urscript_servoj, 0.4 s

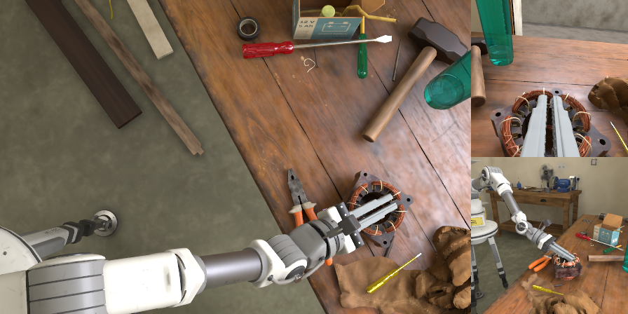R joints 62 67 -5 67 -37 -28 -148, 434 -720 843, 62 -69 -37, -74 -67 0, 7. Torso joints 225. Camera 311 -466 1693, 14 5 -99, 30 -96 0
servoj([1.0797, 1.1764, -0.0855, 1.1721, -0.6436, -0.4871, -2.5878])
rq_move(234)
set_torso([0.225])

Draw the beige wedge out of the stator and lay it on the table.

servoj([1.0947, 1.1934, -0.0542, 1.1343, -0.6606, -0.4601, -2.5929])
rq_move(228)
